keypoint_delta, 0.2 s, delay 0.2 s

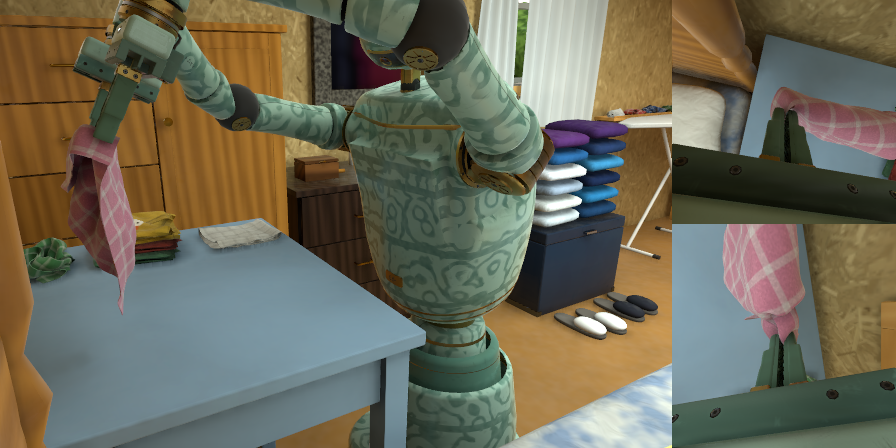R -347 86 728, -32 88 -34, -78 -45 -44, 3. L -258 63 562, -40 88 -24, -49 2 87, 3. Base. Camera 1204, 0 30 95, 100 1 0

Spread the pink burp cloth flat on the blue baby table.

R497497499495497494503500498 L500498500496499501501499494 B500500500
